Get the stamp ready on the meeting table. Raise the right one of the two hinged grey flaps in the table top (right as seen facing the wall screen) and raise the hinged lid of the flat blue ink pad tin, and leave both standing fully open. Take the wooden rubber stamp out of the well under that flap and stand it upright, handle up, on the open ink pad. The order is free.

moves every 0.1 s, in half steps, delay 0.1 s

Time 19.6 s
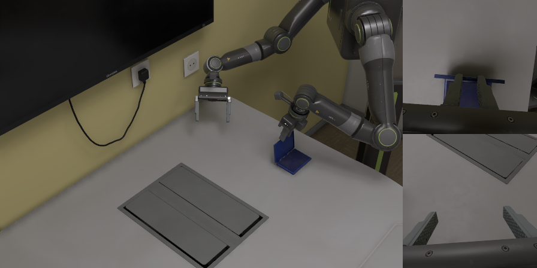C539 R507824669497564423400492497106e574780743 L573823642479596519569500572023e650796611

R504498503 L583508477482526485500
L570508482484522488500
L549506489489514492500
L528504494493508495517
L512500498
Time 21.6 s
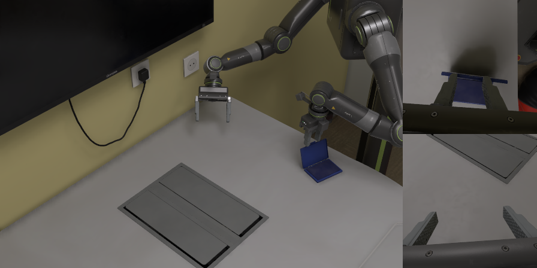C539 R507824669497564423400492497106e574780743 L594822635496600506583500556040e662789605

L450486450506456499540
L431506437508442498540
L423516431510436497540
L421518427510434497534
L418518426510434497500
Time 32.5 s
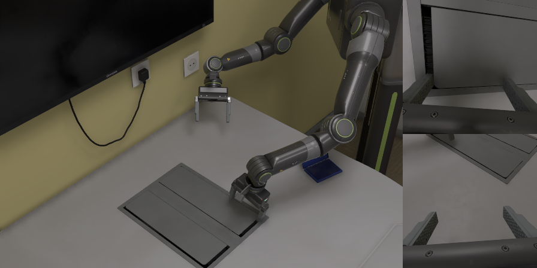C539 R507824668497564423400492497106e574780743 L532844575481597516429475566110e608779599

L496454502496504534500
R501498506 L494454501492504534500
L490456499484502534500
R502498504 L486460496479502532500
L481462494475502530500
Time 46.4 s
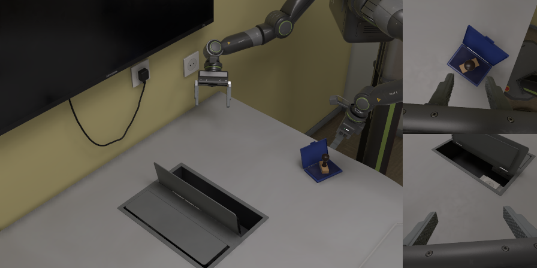C539 R507807669497564423400492497106e574762744 L611810618469594516547500589050e677712582

hold
hold
hold
hold
hold
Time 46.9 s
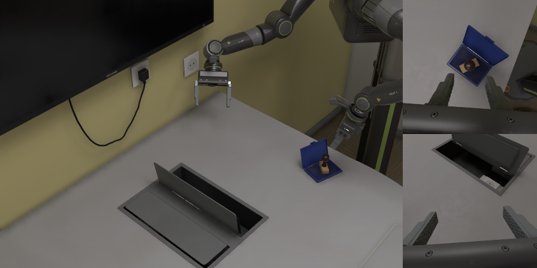C539 R507807669497564423400492497106e574762744 L611810618469594516547500589050e677712582

done
